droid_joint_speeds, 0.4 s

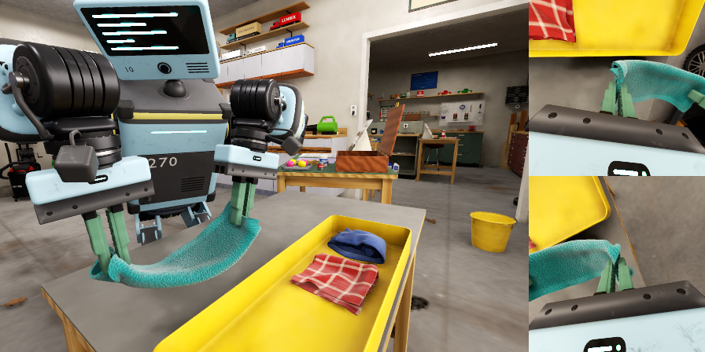R joints 129 21 -94 52 100 -90 18, 673 -199 147, -2 8 -100, 21 -97 -9, 7. L joints 120 6 -76 60 85 -88 65, 630 -6 151, 5 -21 -98, 20 -95 22, 6. Torso joints 294. Base. Camera 1020 -181 302, -85 49 -18, 51 86 -2

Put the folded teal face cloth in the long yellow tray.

[0.02, 0.05, 0.00, 0.13, 0.00, 0.00, 0.07, 0.95, 0.00, 0.05, 0.01, 0.11, 0.00, -0.01, 0.06, 0.96, 0.000, 0.216, -0.061, 0.319]
